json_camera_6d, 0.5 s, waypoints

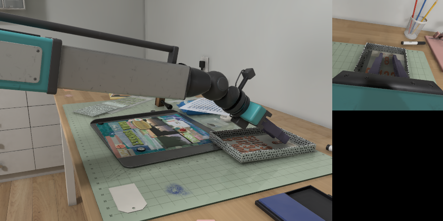R 320 72 866, 76 50 42, 34 25 -91, 36. Camera 336, 0 -96 -27
{"arm": {"position": [0.320, 0.072, 0.866], "rotation": [0.557, -0.830, -0.024, 0.340, 0.254, -0.906], "gripper": 0.036}}

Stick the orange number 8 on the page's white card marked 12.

{"arm": {"position": [0.319, 0.079, 0.867], "rotation": [0.556, -0.831, -0.024, 0.339, 0.253, -0.906], "gripper": 0.036}}
